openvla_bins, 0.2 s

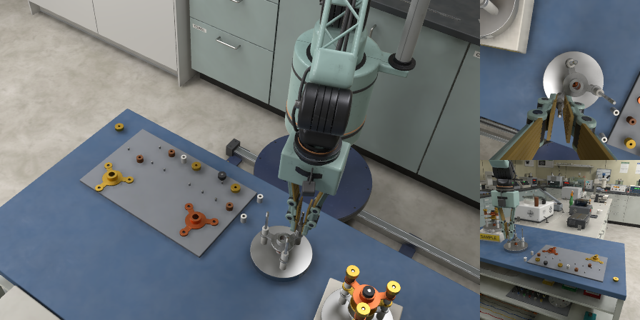R 137 138 1222, -4 68 74, -93 -29 22, 13. Base. Camera 1939, 4 -69 -73

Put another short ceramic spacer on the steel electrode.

128 134 135 128 128 128 0 128 128 128
